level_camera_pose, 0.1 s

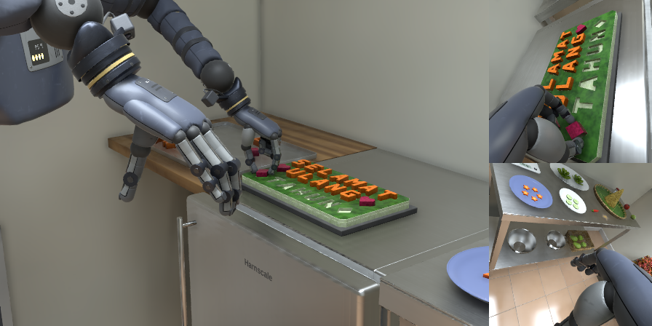R -76 259 713, 0 100 0, 98 0 -21, 96, tips 15 -12 123, 21 106 124, 4 106 125, -13 107 122, -28 104 102. L 32 467 1448, 0 100 0, -95 0 30, 12, tips 15 -28 124, 15 -67 125, 7 -45 63, -10 -43 56, -22 -42 51. Base. Camera 510, 0 30 95, 100 2 0
R481565428500600500598500479096t500500500i500500500m500500500r500500500l500500500 L508617612500600500405500530012t500500500i500500500m500500500r500500500l500500500 B500500500

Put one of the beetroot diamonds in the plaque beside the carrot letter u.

L508614612500600500405500530014t500502500m500501502r500501502l501500500
